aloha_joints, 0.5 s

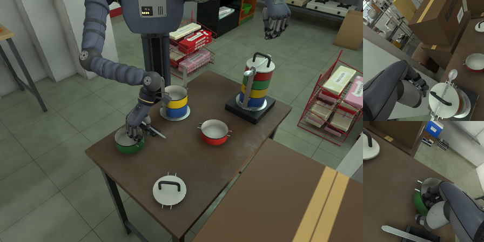R joints 53 11 -68 76 17 -98 108, 607 -72 28, 5 10 -99, 61 -79 -5, 26, tips 15 26 124, 21 67 125, 4 67 125, -13 68 121, -27 70 109. L joints 130 87 -106 118 80 -82 40, 459 411 352, -1 0 -100, -99 -15 1, 0, tips 11 -43 119, 17 -48 124, 4 -49 125, -12 -51 122, -27 -53 109. Torso joints 695. Camera 1277 12 734, -72 8 -69, 10 99 0
[2.272, 1.512, -1.845, 2.060, 1.396, -1.434, 0.692, 0.00, 0.011, -0.043, 0.119, 0.017, -0.048, 0.124, 0.004, -0.049, 0.125, -0.012, -0.051, 0.122, -0.027, -0.053, 0.109, 0.927, 0.190, -1.185, 1.320, 0.302, -1.709, 1.885, 0.27, 0.015, 0.026, 0.124, 0.021, 0.067, 0.125, 0.004, 0.067, 0.125, -0.013, 0.068, 0.121, -0.027, 0.070, 0.109, 0.695]

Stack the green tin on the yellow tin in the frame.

[2.272, 1.512, -1.845, 2.060, 1.396, -1.434, 0.692, 0.00, 0.013, -0.042, 0.119, 0.023, -0.048, 0.125, 0.004, -0.048, 0.125, -0.012, -0.051, 0.122, -0.027, -0.053, 0.109, 0.928, 0.190, -1.185, 1.321, 0.302, -1.710, 1.885, 0.15, 0.015, 0.031, 0.124, 0.021, 0.060, 0.125, 0.004, 0.059, 0.126, -0.013, 0.062, 0.121, -0.027, 0.064, 0.109, 0.695]
